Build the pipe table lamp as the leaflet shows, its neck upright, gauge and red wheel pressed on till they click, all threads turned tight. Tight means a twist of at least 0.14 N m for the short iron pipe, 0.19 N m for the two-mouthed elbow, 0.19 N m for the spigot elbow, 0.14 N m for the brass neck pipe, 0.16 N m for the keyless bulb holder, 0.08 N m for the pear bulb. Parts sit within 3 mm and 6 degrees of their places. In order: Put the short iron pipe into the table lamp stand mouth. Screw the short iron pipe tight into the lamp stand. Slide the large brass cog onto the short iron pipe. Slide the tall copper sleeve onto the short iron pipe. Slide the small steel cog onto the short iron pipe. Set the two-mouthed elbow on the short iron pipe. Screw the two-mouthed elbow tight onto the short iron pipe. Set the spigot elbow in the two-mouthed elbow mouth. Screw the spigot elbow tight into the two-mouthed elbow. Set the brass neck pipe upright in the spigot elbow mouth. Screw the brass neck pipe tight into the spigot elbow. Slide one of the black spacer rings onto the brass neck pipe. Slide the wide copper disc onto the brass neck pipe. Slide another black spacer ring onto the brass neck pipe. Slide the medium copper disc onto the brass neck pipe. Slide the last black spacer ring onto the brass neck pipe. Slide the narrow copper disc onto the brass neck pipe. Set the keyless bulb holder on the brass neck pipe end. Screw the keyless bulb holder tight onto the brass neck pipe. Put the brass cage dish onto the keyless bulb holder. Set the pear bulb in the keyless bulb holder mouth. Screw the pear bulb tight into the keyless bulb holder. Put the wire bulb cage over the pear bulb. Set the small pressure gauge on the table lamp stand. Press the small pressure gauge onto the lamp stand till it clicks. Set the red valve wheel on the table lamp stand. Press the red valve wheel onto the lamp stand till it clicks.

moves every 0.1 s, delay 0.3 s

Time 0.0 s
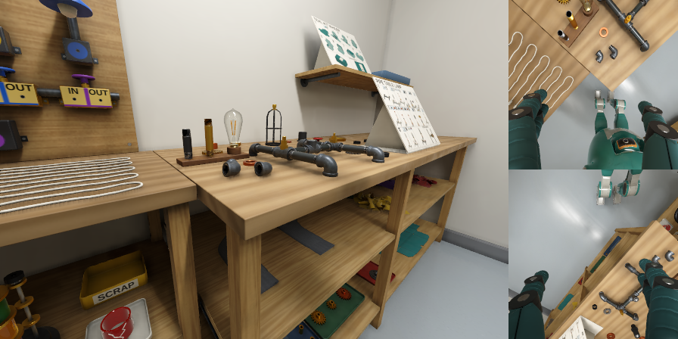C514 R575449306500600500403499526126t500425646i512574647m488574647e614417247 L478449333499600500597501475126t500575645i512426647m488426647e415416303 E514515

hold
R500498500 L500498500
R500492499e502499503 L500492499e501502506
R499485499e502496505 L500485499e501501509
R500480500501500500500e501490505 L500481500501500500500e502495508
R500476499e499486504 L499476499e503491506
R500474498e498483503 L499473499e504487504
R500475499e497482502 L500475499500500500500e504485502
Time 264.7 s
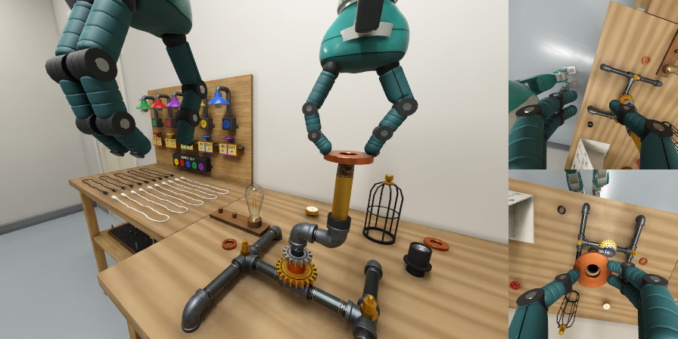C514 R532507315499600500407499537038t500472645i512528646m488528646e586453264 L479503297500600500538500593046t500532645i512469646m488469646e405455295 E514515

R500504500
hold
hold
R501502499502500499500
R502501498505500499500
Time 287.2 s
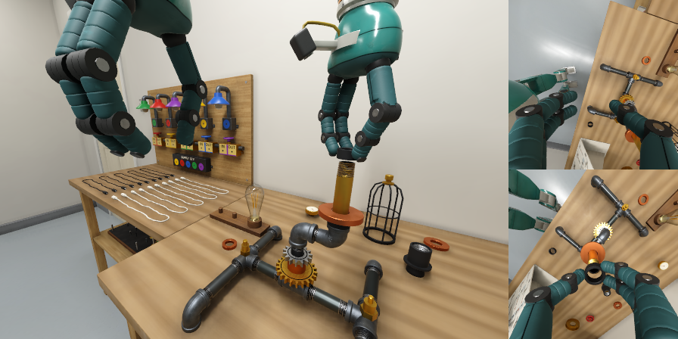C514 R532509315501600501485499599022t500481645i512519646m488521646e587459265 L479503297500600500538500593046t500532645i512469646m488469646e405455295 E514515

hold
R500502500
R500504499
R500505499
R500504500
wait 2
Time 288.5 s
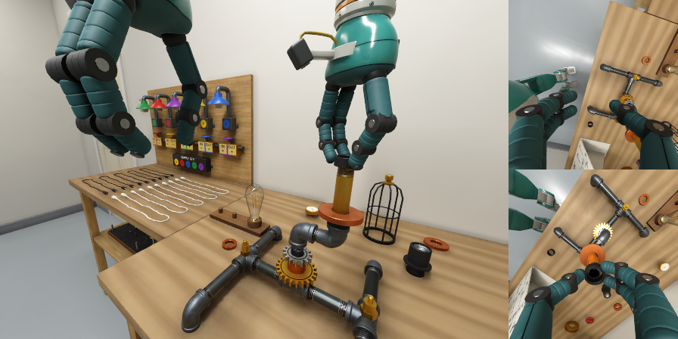C514 R532512315501600501485499599022t500481645i512519646m488521646e587461265 L479503297500600500538499592046t500532645i512469646m488469646e405455295 E514515

R499519500500500501500
R500513500
R501510500499500500500t500508498i500495499m500492498
Rt500503499i500498499m500497499
Rt500499500i500501500m500501500
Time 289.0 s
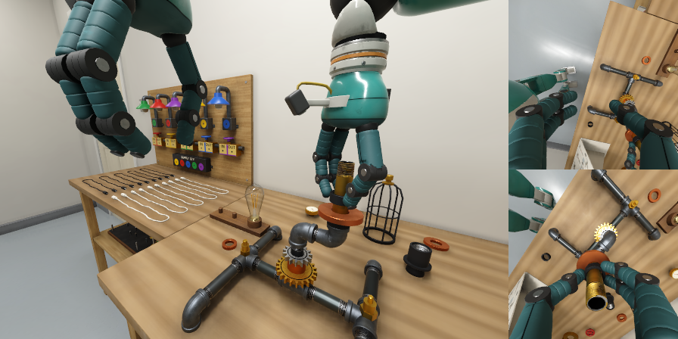C514 R531525314500600500485500599022t500481645i512519646m488521646e588468265 L479503297500600500538500592046t500532645i512469646m488469646e405455295 E514515

Rt500498500i500502500m500502500
Rt500497500i500503500m500503500
Rt500496500i500504500m500504500
Rt500493500i500506500m500504500
Rt500493500
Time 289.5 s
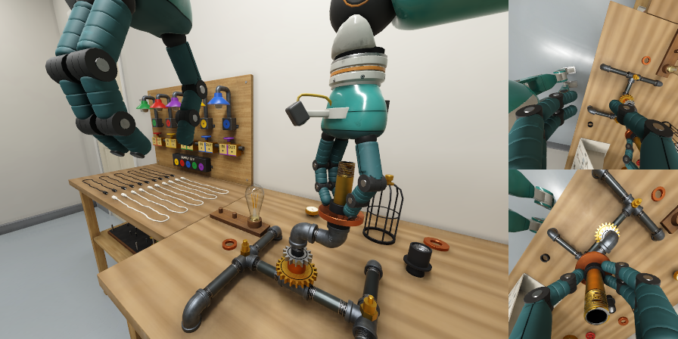C514 R531527314500600499485501599025t500479646i512520646m488522647e588469266 L479503297500600500538500592046t500532645i512469646m488469646e405455295 E514515

Rt500493500
Rt500498500
Rt500501500
hold
hold
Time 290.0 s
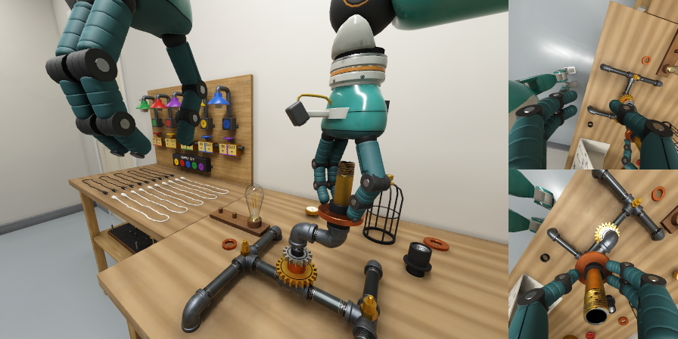C514 R531527314500600499485501599039t500471646i512526646m488527647e588469266 L479503297500600500538500592046t500532645i512469646m488469646e405455295 E514515

hold
R500489500
R500476500
R499464500
R500461500
R500466500500501500500
R500476500500503500500t500496500i500505500m500504500
R500485500500512500500t500488500i500513500m500513500
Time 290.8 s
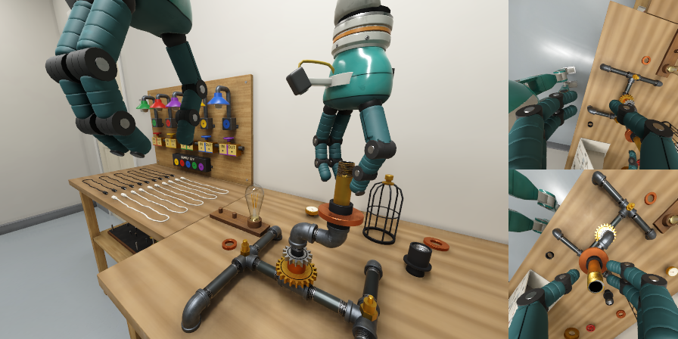C514 R531516314500600500485500599038t500471646i512527646m488527647e587464265 L479503297500600500538500592046t500532645i512469646m488469646e405455295 E514515

R500490500500521500500t500488500
R500492500500523499500
R500493500501520499500
R500496500501511500500
hold
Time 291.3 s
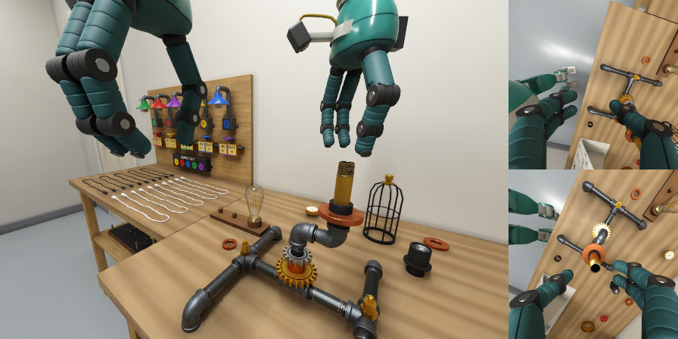C514 R531505314499600500507500600059t500461646i512538647m488537647e586458265 L479503297500600500538500593046t500532645i512469646m488469646e405455295 E514515

R500500500
hold
B500501500
B503503503
B509508509
B516515516
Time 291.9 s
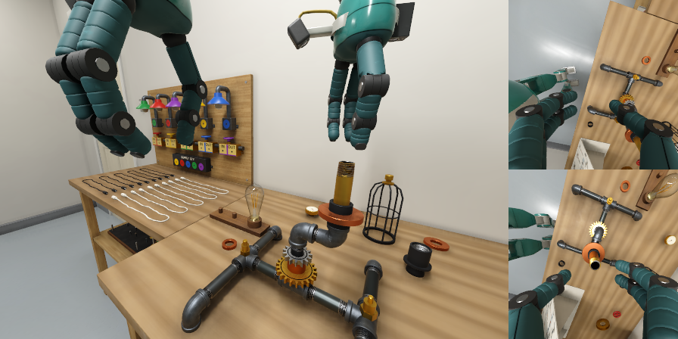C514 R531504314500600500520500598063t500459646i512539646m488539647e586456264 L479503297500600500538500592046t500532645i512469646m488469646e405455295 E514515

B522521522
B527526527
B531530532
B534533535
B536535537
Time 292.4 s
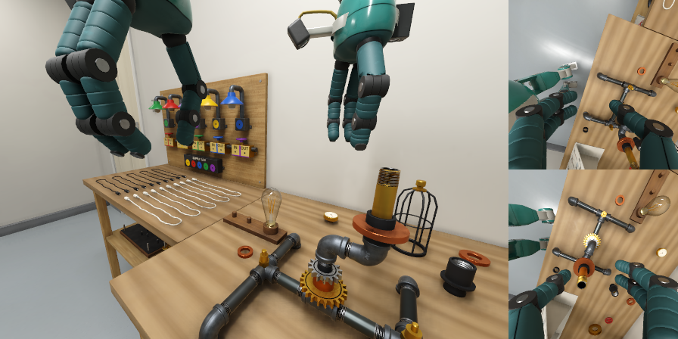C514 R531504314500600501520500598063t500459646i512539646m488539647e588456262 L479503297500600501538500593046t500532645i512469646m488469646e406455294 E514515

B537537538
B537537538
B536536538
B534533535
B530529531
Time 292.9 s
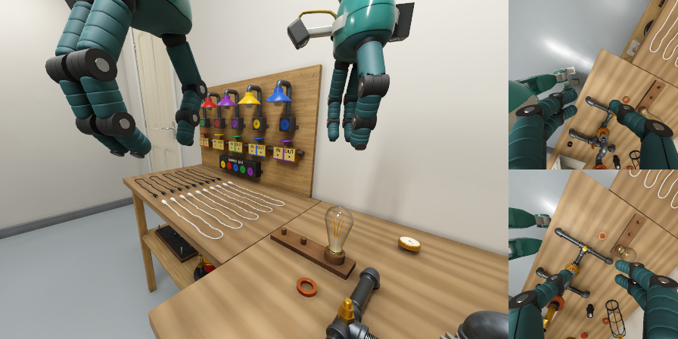C514 R531504314500600500520500598063t500459646i512539646m488539647e588456260 L479503297500600500538500593046t500532645i512469646m488469646e407455293 E514515

B526525527
B521520522
B516515516
B509509509
hold
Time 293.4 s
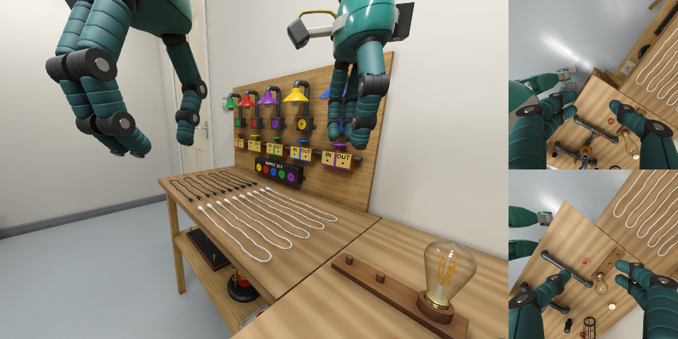C514 R531504314500600500520500598063t500459646i512539646m488539647e587456262 L479503297500600500538500592046t500532645i512469646m488469646e406455294 E514515

hold
hold
hold
hold
hold
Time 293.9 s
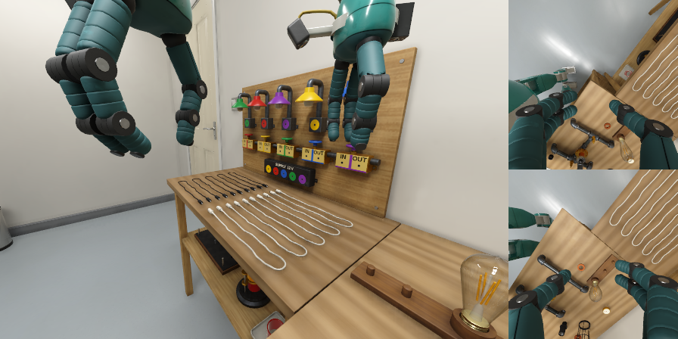C514 R531504314500600501520500598063t500459646i512539646m488539647e586456265 L479503297500600500538499592046t500532645i512469646m488469646e404455295 E514515

hold
hold
hold
hold
R510503496
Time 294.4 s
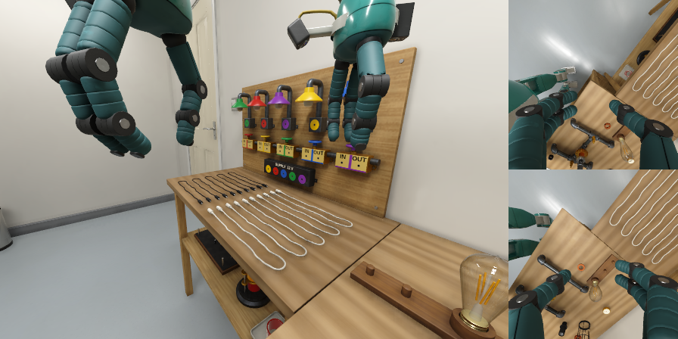C514 R531504314500600500520500598063t500459646i512539646m488539647e586456265 L479503297500600500538500592046t500532645i512469646m488469646e405455295 E514515

R522507491
R534513487
R542517485
R549518485
R552515486
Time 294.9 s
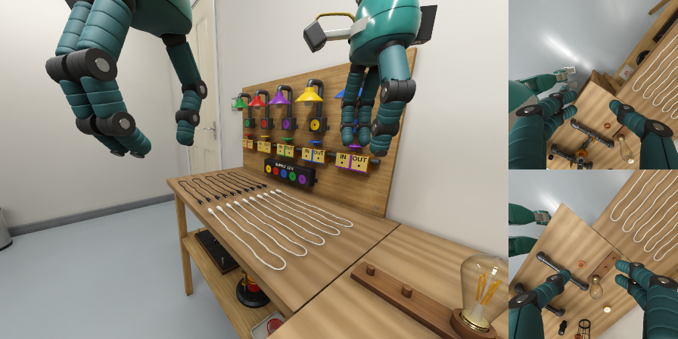C514 R537506312500600501520499598063t500459646i512539646m488539647e591457262 L479503297500600500538500592046t500532645i512469646m488469646e405455295 E514515

R555512489
R556509492
R556506494
R556504496500501500500
R557503497500509500500
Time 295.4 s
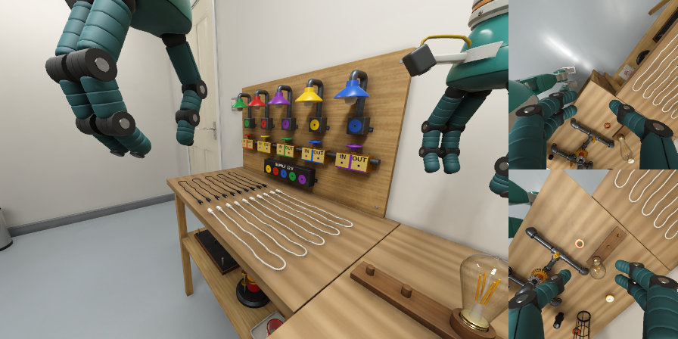C514 R565514304500600501520499598063t500459646i512539646m488539647e610462248 L479503297500600500538500592046t500532645i512469646m488469646e405455295 E514515

R558502497500518500500e515496476
R558501498500526500500
R557500498500532500500
R556501496500537500500
R556503493500541500500
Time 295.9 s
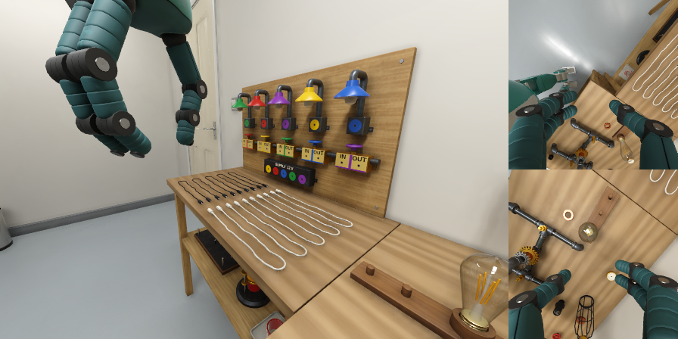C514 R597516302500600501538500593063t500459646i512539646m488539647e622462233 L479503297500600500538500592046t500532645i512469646m488469646e405455295 E514515

R556504490500545499500
R555505486500546499500
R554506481500548500500
R551508478500549500500
R549510473500549500500
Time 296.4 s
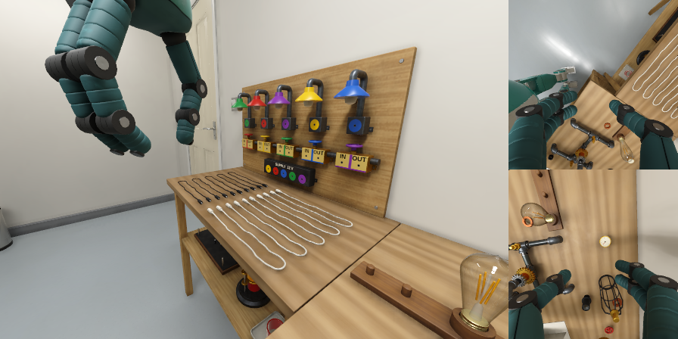C514 R627517298500600501591500541063t500459646i512539646m488539647e626462224 L479503297500600500538499592046t500532645i512469646m488469646e405455295 E514515

R546511469500550500500
R542512465500549500500e506497476
R540514461499549500500e505496475
R536516459499547500500
R533519458500545500500
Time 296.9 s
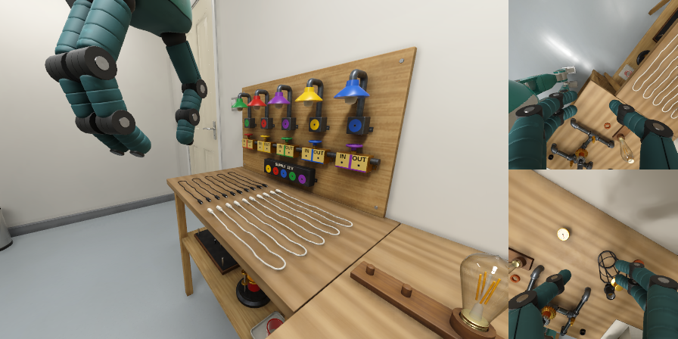C514 R654522283500600501587501452063t500459646i512539646m488539647e630463213 L479503297500600500538500592046t500532645i512469646m488469646e405455295 E514515

R531523459500542499500
R529528461500539500500
R527535464500535500500
R524540469499529500500
R519545475500520500500
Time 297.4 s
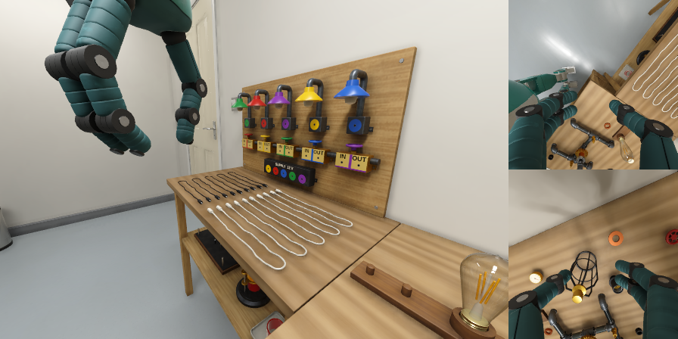C514 R673533261500600500522500402063t500459646i512539646m488539647e632462200 L479503297500600500538499592046t500532645i512469646m488469646e405455295 E514515

R514548482500510500500
R509544489
R505537494
R502527498500500499500
R501519499
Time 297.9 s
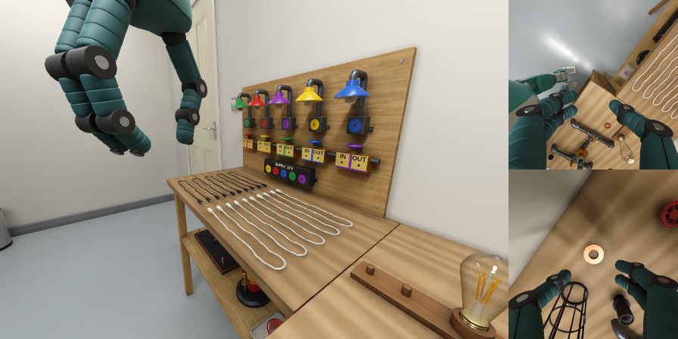C514 R683556246500600500483500402063t500459646i512539646m488540647e633470197 L479503297500600500538500592046t500532645i512469646m488469646e405455295 E514515

R500510500
hold
hold
R500500500
hold
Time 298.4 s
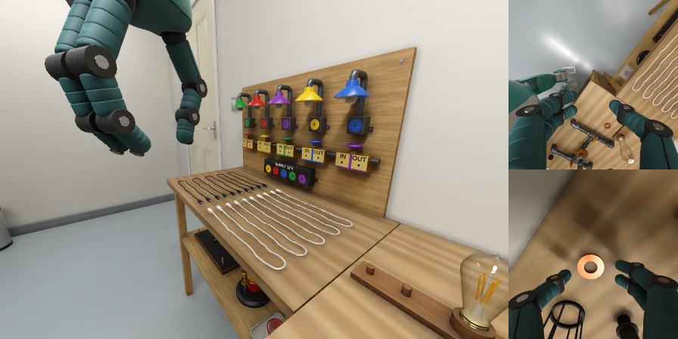C514 R684567245500600500483500402063t500459646i512539646m488540647e633478200 L479503297500600500538500593046t500532645i512469646m488469646e405455295 E514515

hold
hold
R500500499
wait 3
R499506504
R498512507
R498515505500500501500
R500512502
R500510501
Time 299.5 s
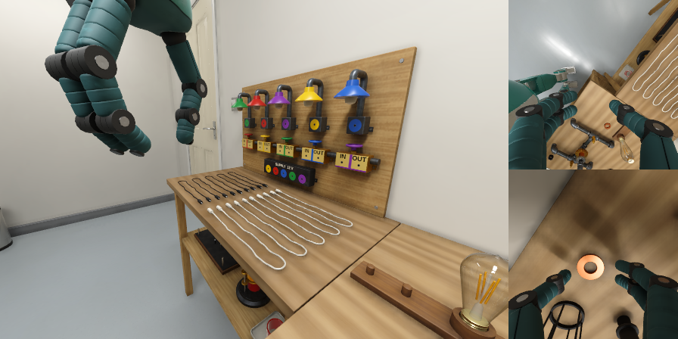C514 R684568246500600500483500401063t500459646i512539646m488540647e633478201 L479503297500600500538500592046t500532645i512469646m488469646e405455295 E514515

R500508500
hold
hold
hold
R500499499
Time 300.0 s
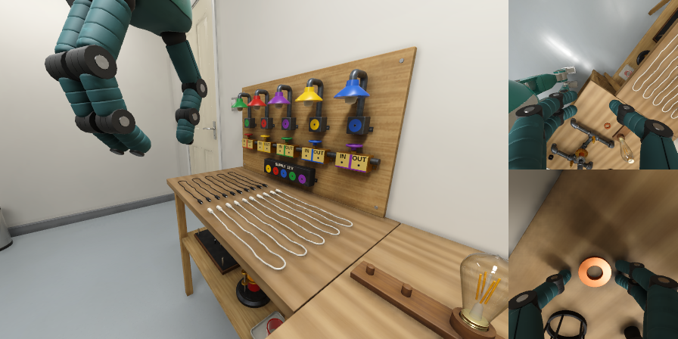C514 R684574247499600500483500402063t500459646i512539646m488540647e632483204 L479503297500600500538500592046t500532645i512469646m488469646e405455295 E514515

R500496499t500504500i500496500m500496500
Rt500505500i500495500m500495500
Rt500505500i500495500m500495500
Rt500505500i500495500m500495500
R500500500t500505500i500495500m500495500
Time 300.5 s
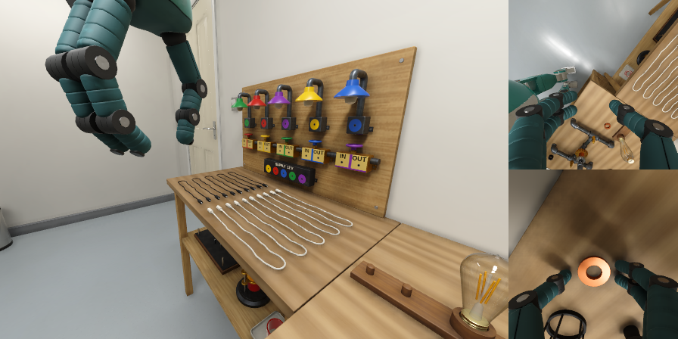C514 R684573247500600500483500402060t500461646i512538646m488538647e632483203 L479503297500600500538500592046t500532645i512469646m488469646e405455295 E514515

Rt500505500i500495500m500495500
Rt500505500i500495500m500495500
Rt500505500i500495500m500495500
Rt500505500i500495500m500495500
Rt500505500i500495500m500495500
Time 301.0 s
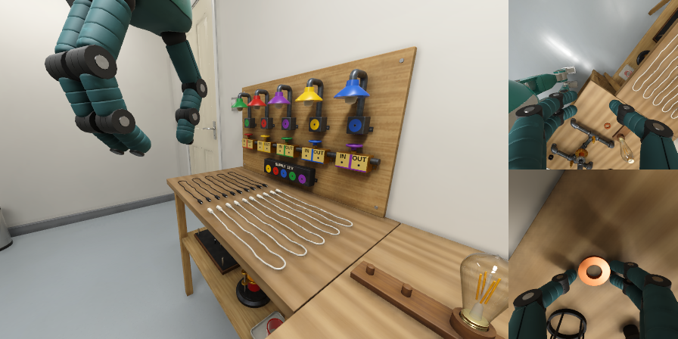C514 R684573247500600500483500401045t500468646i512531646m488531647e632482203 L479503297500600500538500592046t500532645i512469646m488469646e405455295 E514515

Rt500501500i500499500m500499500
Rt500506498i500497499m500496499
Rt500507498i500495499m500495499
hold
Rt500505499i500495499m500495499
Rt500505499i500495499m500495499
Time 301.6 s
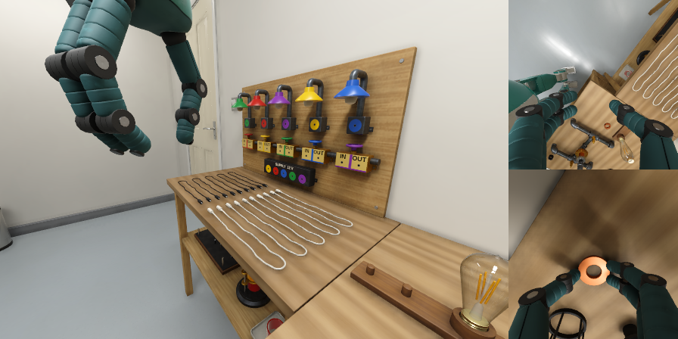C514 R684573247500600500483500402035t500474645i512526646m488526647e633482203 L479503297500600500538500592046t500532645i512469646m488469646e405455295 E514515

Rt500506499m500494499
Ri500494499
Rt500507498i500493499m500493498
Rt500508497i500493498m500492498
Rt500509497i500492498m500491498
R500500501
R500495501t500511496i500491497m500490497
R500487501
R500473501t500513495i500490497m500489496
R499461503
R497452509
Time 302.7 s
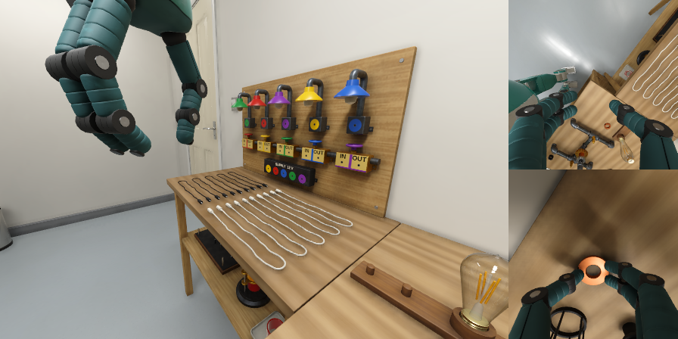C514 R684571247499600500483500401028t500478645i512524646m488524647e632482203 L479503297500600500538500592046t500532645i512469646m488469646e405455295 E514515

R495447516
R492448524
R489450530500499500500e497482513
R484453531500495500500
R477455530500490500500
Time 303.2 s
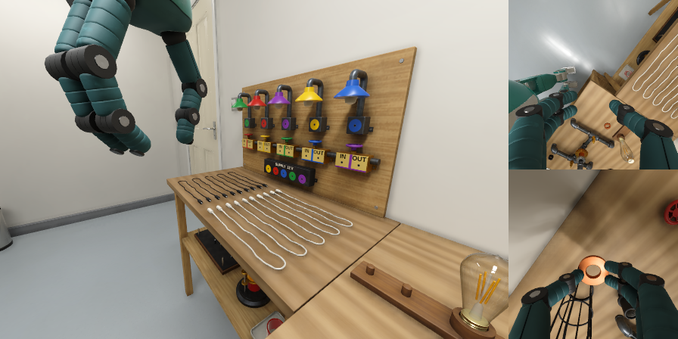C514 R682548252500600500483500402028t500478645i512524646m488524646e633470199 L479503297500600500538500592046t500532645i512469646m488469646e405455295 E514515

R468460528499486500500
R462464526500482500500
R457470525500479500500
R454476526500478500500
R453485531500477500500
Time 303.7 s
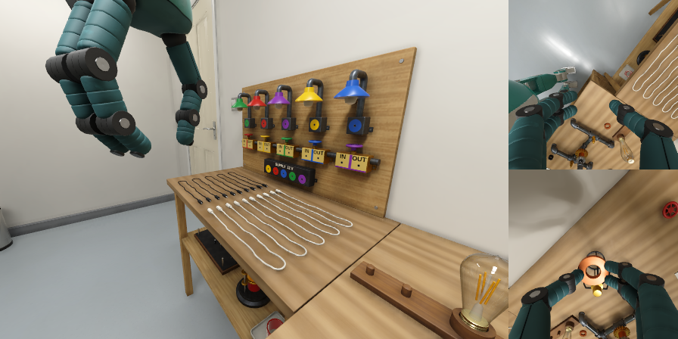C514 R670524269500600500499500400028t500478645i512524646m488524646e631462205 L479503297500600500538500593046t500532645i512469646m488469646e405455295 E514515

R453495535500477501500
R455504537500478501500
R458509539500480500500e491504533
R461512537500483500500
R464512535500486500500
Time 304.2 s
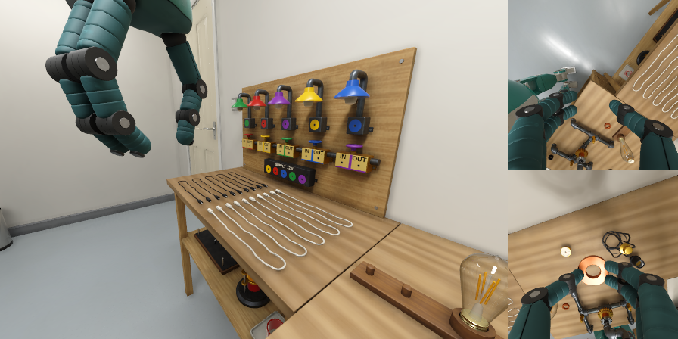C514 R645516285500600500541500409028t500478645i512524646m488524646e630459211 L479503297500600500538500592046t500532645i512469646m488469646e405455295 E514515

R473511526500491500500
R482507518501495500500
R491503509
hold
hold
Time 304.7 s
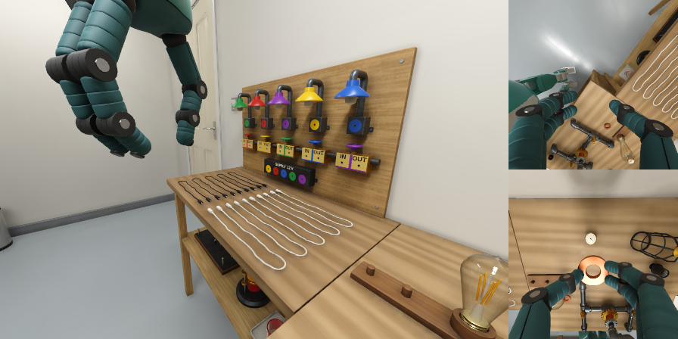C514 R627522303500600500563500422028t500478645i512524646m488524646e624463228 L479503297500600500538500592046t500532645i512469646m488469646e405455295 E514515

hold
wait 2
B498498497
B492493487
B484486473
B476479459
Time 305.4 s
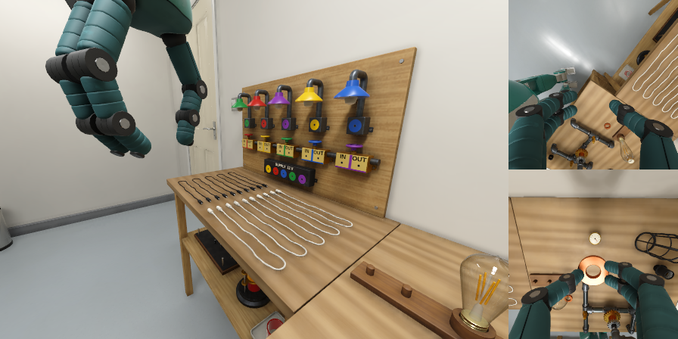C514 R625522304500600500563500423028t500478645i512524646m488524646e623463230 L479503297500600500538500592046t500532645i512469646m488469646e405455295 E514515

B470473449
B466470443
B464470441
B465471442
B469474448
